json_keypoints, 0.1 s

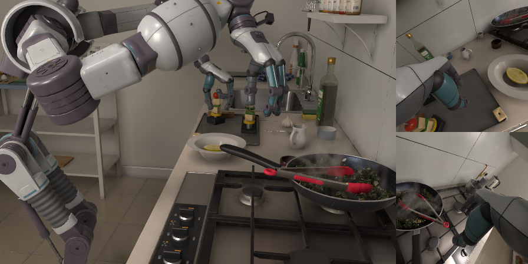R 627 -656 269, -3 -1 -100, 25 -97 1, 76, tips 21 10 153, 30 106 155, 5 106 155. L 644 -103 120, -3 -14 -99, -95 31 -2, 24, tips 21 -26 153, 22 -87 155, 9 -55 93. Base. Camera 355 -1470 480, 14 94 -32, 99 -15 0
{"right": {"points": [630.5, -653.9, 389.1, 615.2, -609.0, 268.8, 638.9, -702.3, 269.5], "thumb": [21.5, 9.6, 153.3], "index": [29.6, 106.1, 154.7], "middle": [5.3, 106.5, 154.5]}, "left": {"points": [646.8, -87.1, 239.1, 622.6, -96.6, 119.9, 664.7, -110.1, 120.6], "thumb": [21.1, -25.9, 153.3], "index": [22.3, -86.5, 154.8], "middle": [8.8, -54.6, 92.6]}, "base": [0.0, 0.0, 0.000]}

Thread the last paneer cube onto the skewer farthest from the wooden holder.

{"right": {"points": [630.4, -653.9, 389.2, 615.1, -608.9, 268.9, 638.8, -702.5, 269.7], "thumb": [21.5, 9.7, 153.3], "index": [29.9, 106.7, 154.7], "middle": [5.4, 105.7, 154.7]}, "left": {"points": [621.7, -94.2, 225.3, 597.8, -105.8, 106.5, 637.2, -117.8, 106.9], "thumb": [21.1, -27.8, 153.3], "index": [22.4, -85.1, 154.7], "middle": [8.8, -54.6, 93.3]}, "base": [0.2, 0.0, 0.000]}
